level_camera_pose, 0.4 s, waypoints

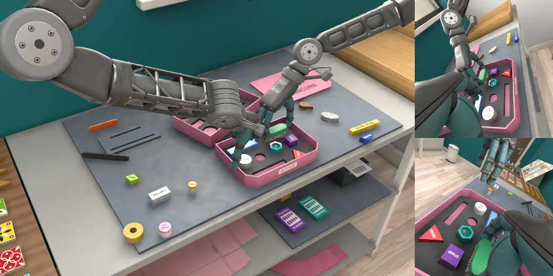R 194 748 939, 5 100 -9, -85 -1 -52, 64, tips 15 6 124, 24 85 126, 6 85 125, -10 43 56. L 90 673 762, 0 100 0, -47 0 -88, 96, tips 15 9 124, 24 -103 125, 7 -103 125, -10 -40 66. Base. Camera 1560, 0 64 77, 100 0 0
R548687485505600491415499448064t500500500i500500500m500500500r500500500 L523668441500600500453500412096t500500500i500500500m500500500r500500500 B500500500

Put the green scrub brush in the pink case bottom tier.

R549688485503600493415498447049t501513499i499494500m500493499
